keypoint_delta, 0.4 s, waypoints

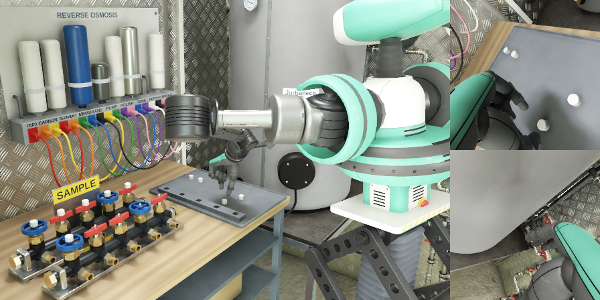R 553 197 1394, 0 100 -1, -13 1 99, 96, tips 15 -12 123, 21 106 124, 4 106 125, -13 107 122, -28 104 102. L 7 541 1213, -9 99 -6, 46 -1 -89, 20, tips 15 -23 124, 15 -72 125, 7 -44 74, -10 -41 66, -21 -39 60. Base. Camera 597, 0 32 95, 100 -1 0

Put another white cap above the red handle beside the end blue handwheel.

R501500500499500500497500500 L489495494519503517523502509t500500500i500500500m500500500r500500500l500500500 B500500500
